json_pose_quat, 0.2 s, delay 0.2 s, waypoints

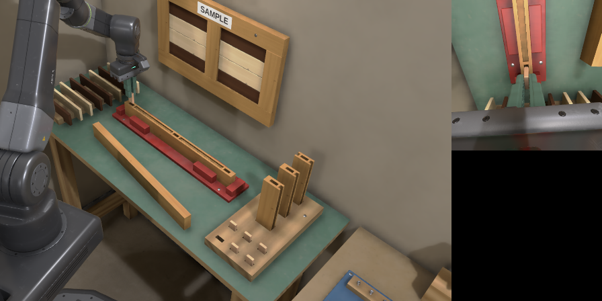R 615 70 108, 0 0 -100, -95 33 0, 7. Base. Camera -413 -644 973, 70 25 -66, 40 -91 8
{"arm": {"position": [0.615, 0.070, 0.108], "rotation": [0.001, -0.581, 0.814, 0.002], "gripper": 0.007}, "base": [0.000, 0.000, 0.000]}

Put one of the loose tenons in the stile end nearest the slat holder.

{"arm": {"rotation": [0.000, -0.579, 0.816, 0.001], "gripper": 0.000}, "base": [0.001, 0.000, 0.000]}
